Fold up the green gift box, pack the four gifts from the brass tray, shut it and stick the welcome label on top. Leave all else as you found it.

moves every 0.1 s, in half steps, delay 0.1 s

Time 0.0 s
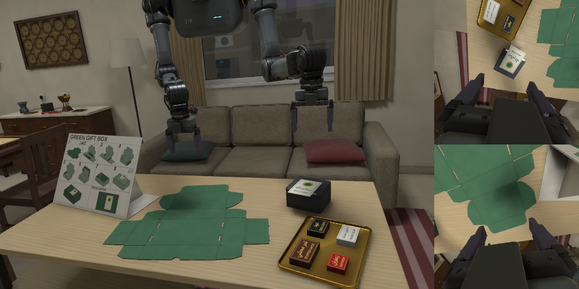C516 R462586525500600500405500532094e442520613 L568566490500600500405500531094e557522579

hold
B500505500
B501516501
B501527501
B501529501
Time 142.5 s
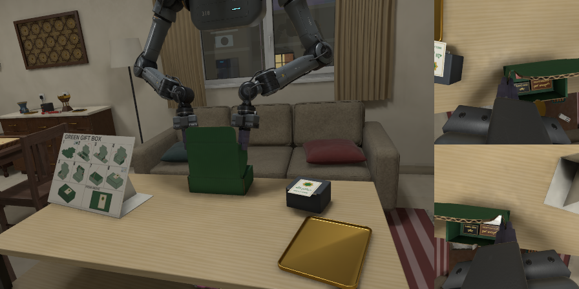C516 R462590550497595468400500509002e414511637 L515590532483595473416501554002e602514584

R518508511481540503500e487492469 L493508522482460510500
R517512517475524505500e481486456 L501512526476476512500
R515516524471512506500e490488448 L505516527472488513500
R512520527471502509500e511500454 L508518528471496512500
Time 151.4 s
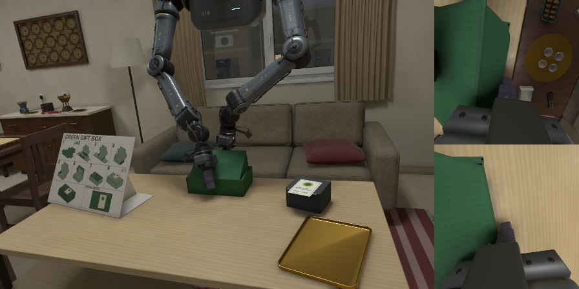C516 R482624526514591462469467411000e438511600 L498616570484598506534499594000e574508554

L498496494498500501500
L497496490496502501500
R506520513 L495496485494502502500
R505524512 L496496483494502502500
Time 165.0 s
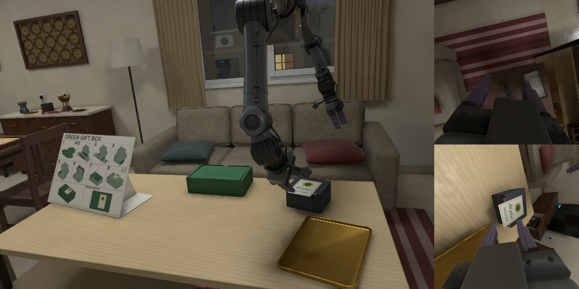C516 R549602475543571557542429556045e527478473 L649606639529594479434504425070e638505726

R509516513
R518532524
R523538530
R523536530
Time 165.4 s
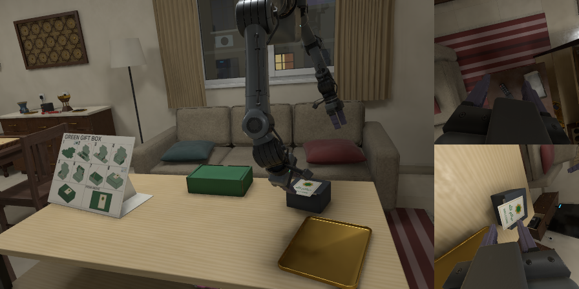C516 R551605477543571557543429556045e528480473 L649606639529594479434504425070e638505726

R522536529
R521534527
R511522517
R504506505
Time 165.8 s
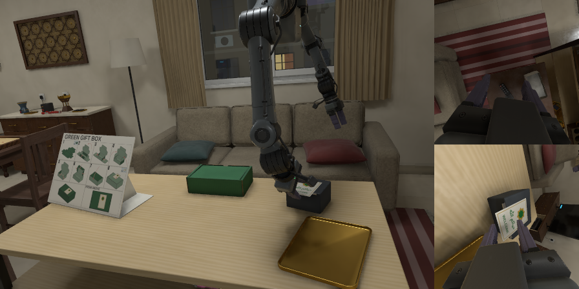C516 R556613484543571557543429556045e529487475 L649606639529594479434504425070e638505726

hold
R500500500500500500460
R500500500500500500460
R500500500500500500460
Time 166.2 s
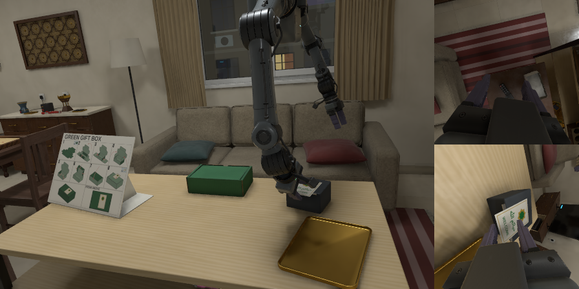C516 R556614484543571556543429556045e529487475 L649606639529594479434504425070e638505726

hold
R500500500500500500461
hold
hold
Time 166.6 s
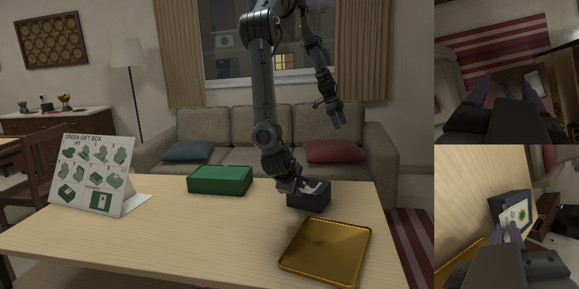C516 R556614484542571556543429557011e529487475 L649606639529594479434504425070e638505726

hold
hold
L500500500
hold
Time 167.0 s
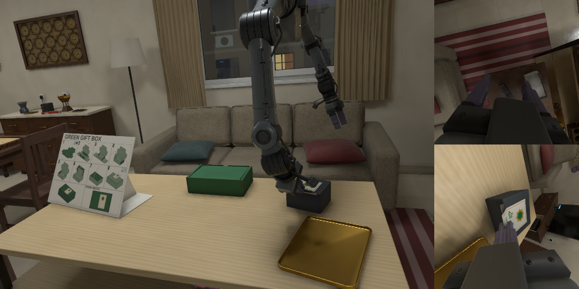C516 R557613485543569558542428556005e529487475 L649606639529594479434504425070e638505726

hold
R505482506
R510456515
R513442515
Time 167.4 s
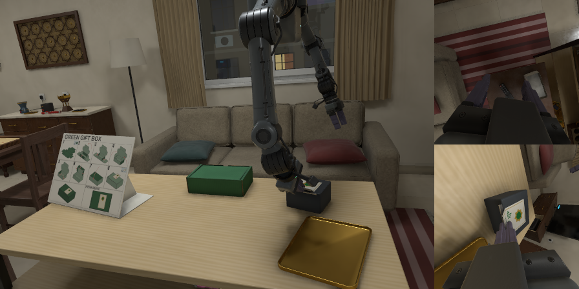C516 R557611486543570557542428556000e529485474 L649607639529594479434504425070e638505726

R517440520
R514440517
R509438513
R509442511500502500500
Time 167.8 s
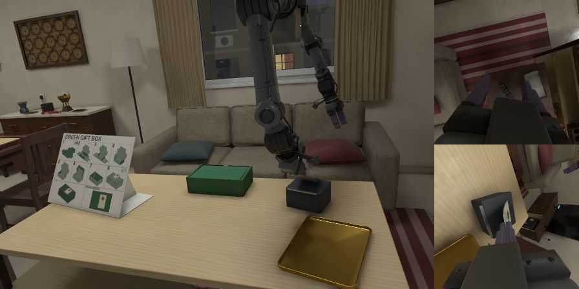C516 R560598489542571556543430557000e528470471 L649606639529594479434504425070e638505726

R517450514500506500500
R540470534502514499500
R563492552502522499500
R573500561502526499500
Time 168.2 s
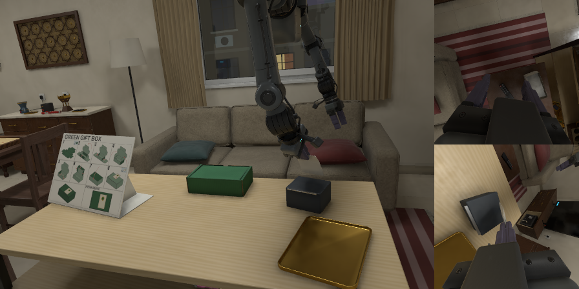C516 R565588494546571553546430554000e527460471 L649606639529594479434504425070e638505726

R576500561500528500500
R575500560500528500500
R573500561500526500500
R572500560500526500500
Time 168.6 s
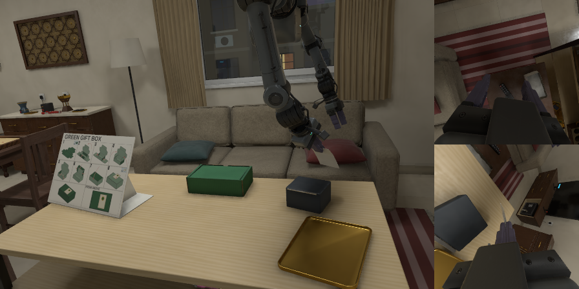C516 R582588507556571543556429543000e527463471 L649606639529594479434504425070e638505726

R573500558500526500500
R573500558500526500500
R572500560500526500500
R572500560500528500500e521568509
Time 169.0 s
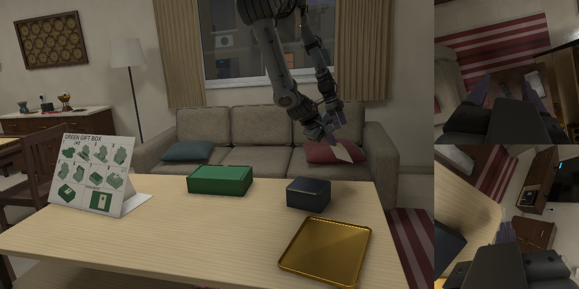C516 R598588521563571531564430531000e529473471 L649606639529594479434504425070e638505726

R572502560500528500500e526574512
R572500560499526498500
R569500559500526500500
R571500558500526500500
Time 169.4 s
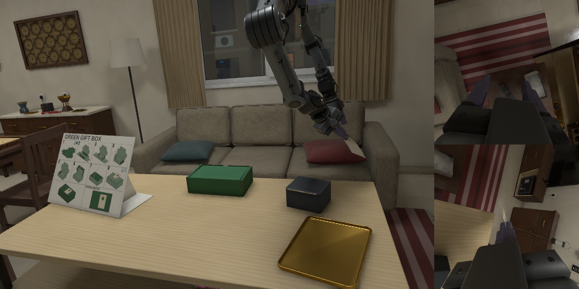C516 R614588534569571517569429517000e534489474 L649606639529594479434504425070e638505725

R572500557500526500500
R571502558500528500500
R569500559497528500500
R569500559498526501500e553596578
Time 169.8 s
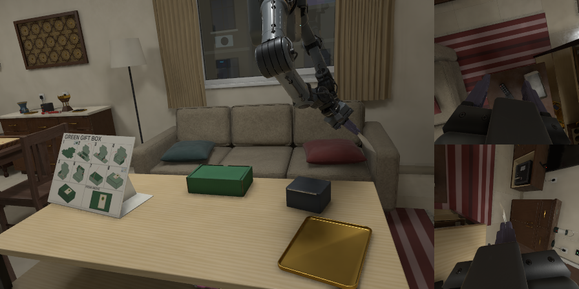C516 R630588547571571503571429502000e541510484 L649606639529594479434504425070e638505725

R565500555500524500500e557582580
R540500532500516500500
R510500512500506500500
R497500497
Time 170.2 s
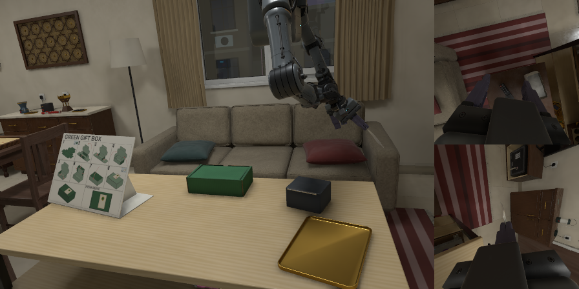C516 R643588558570571491571430490000e552527500 L649606639529594479434504425070e638505726

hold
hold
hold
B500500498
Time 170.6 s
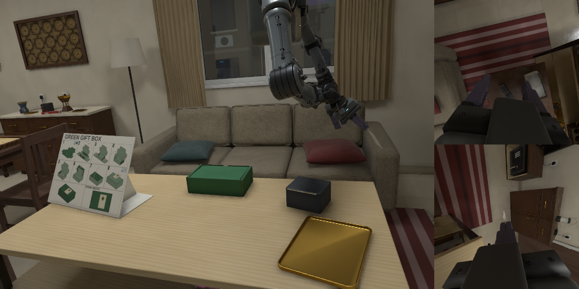C516 R643588558570571491570430491000e552527500 L649606639529594479434504425070e638505726

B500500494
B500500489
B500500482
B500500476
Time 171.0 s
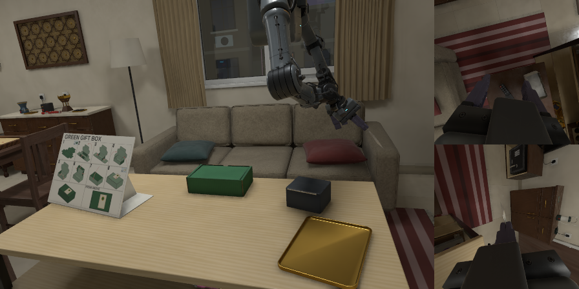C516 R642588557570571489570430489000e550527500 L649606638528594479432504426070e640505724

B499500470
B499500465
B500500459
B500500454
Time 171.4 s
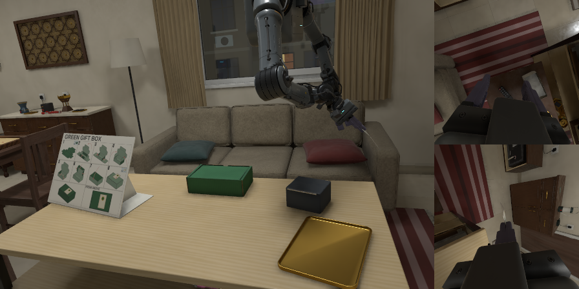C516 R636588550568571483569430483000e539527502 L651606630526594476426504433070e650505717

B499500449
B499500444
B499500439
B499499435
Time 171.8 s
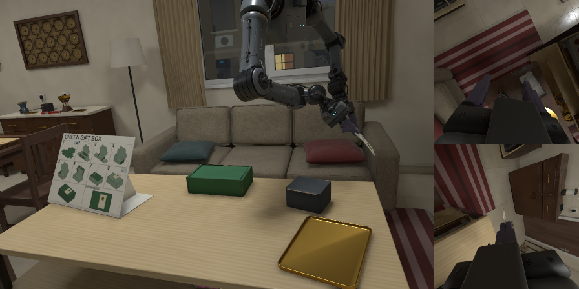C516 R625588541565571473565430472000e522527508 L653606617522594473416504445070e665505703

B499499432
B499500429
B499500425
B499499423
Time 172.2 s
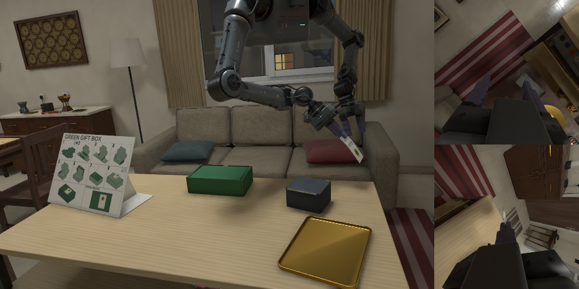C516 R609588530558571460558430459000e501527520 L651606599516594468407504464070e682505681

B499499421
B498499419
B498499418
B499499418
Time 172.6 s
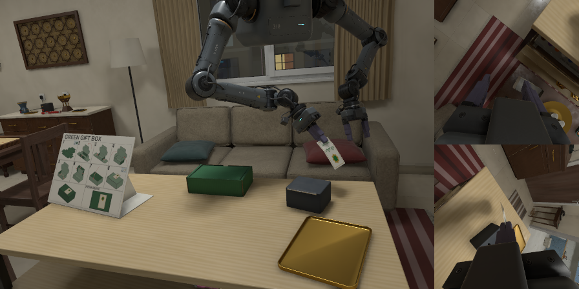C516 R587588522546571447546430446000e480527539 L645606579508594465401504488070e694505651

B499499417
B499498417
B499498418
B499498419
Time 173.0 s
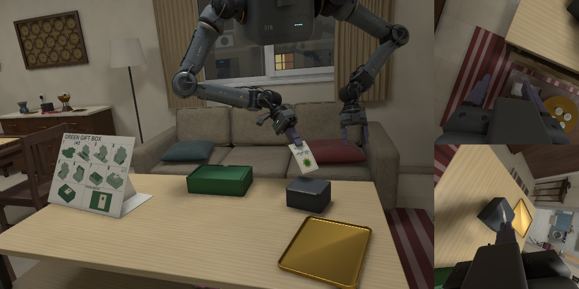C516 R562588520531571437531430436000e463527564 L633606560499594465401504514070e699505617

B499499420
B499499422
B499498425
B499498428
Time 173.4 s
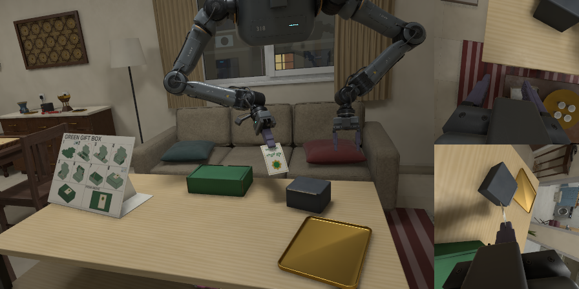C516 R539588524515571431514430431000e454527591 L617606545490594466408504538070e695505584

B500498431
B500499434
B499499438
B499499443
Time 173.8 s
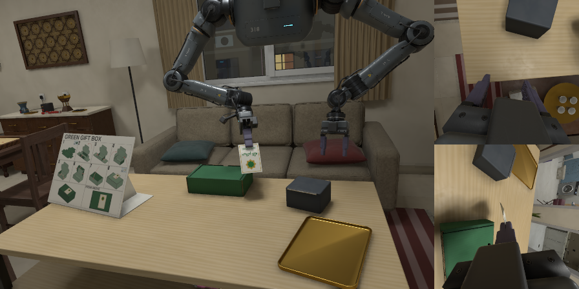C516 R519588532499571430499430429000e451527616 L600606536483594469418504557070e685505556

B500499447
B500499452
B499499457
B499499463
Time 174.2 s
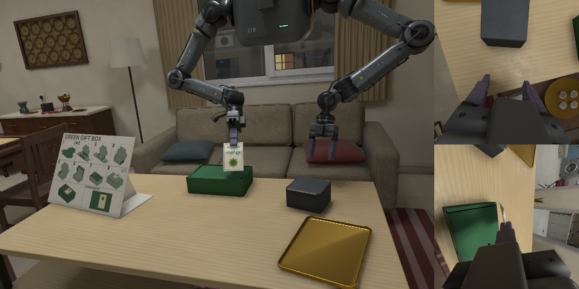C516 R506588541488571431487429430000e452527635 L587606531478594472428504570070e674505537

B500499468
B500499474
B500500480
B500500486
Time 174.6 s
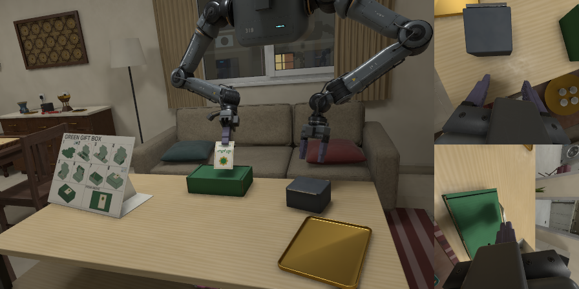C516 R499588548480571432480429432000e455527646 L578606529475594475436504577070e665505527

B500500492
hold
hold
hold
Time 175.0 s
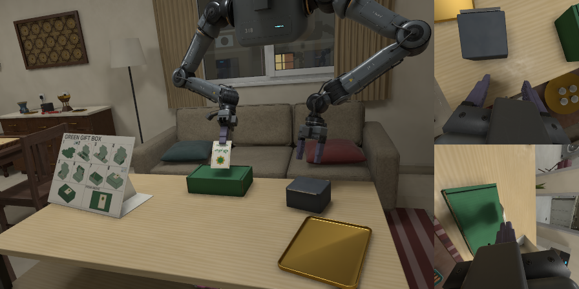C516 R497588550478571433478429432000e456527650 L575606529475594476438504579070e662505524

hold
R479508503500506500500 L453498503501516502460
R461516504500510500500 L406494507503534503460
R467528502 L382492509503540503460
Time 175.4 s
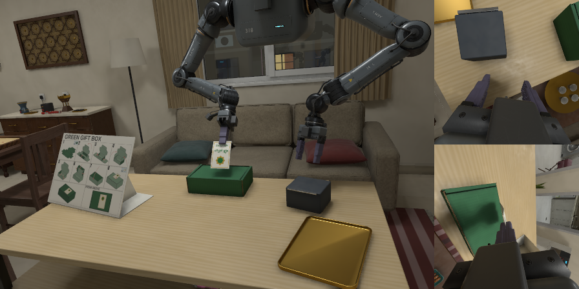C516 R496589550477571433477430433000e456527650 L572606530473594477442503581070e660506523

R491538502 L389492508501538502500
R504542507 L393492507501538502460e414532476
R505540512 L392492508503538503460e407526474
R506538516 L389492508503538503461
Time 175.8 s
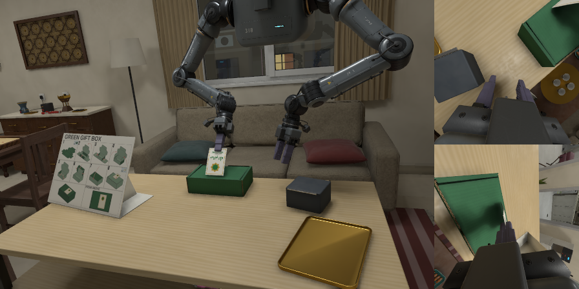C516 R492596551476571434475429434000e456527651 L547605531466593488469501595039e643515519

R510538521 L393494510504538502500
R509538523 L394496511504538502500
R507538520 L394500511501536502500
R506538519 L395508516500532500500e391504498
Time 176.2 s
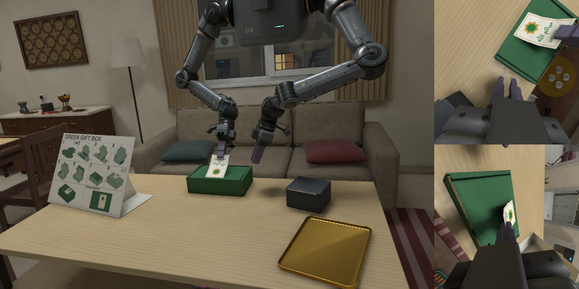C516 R493605555476571434475429434000e459529652 L523604533462593501498499600008e621520515

R506536516 L398516522500530500500e387500507
R502522509 L398520522498528501500e388500517
L403524522497526500500
L416526522497522500500
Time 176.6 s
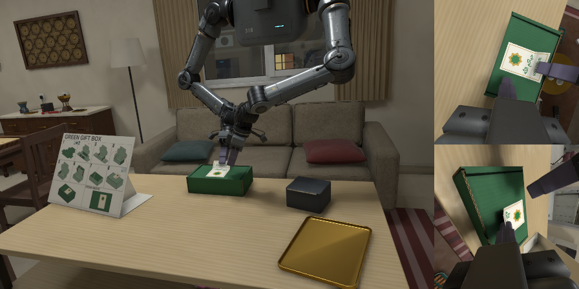C516 R494612558476571434476429434000e461530652 L499607537463593509522499598000e596520517

R501500502 L432526516498518501500
L464534507500510500500
L488534502
L500522500
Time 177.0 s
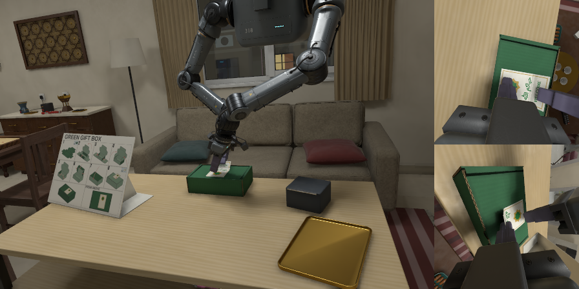C516 R494612558476571434476429434000e461530652 L484613541465593513535500594000e578520524

L503510500
hold
hold
R501500502500500500516
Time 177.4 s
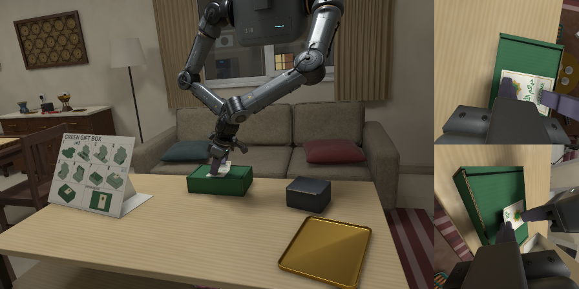C516 R494612558475571434475429434000e462530652 L484615541465593513535500594000e577520525

R501498502
hold
R502494506
R508478522
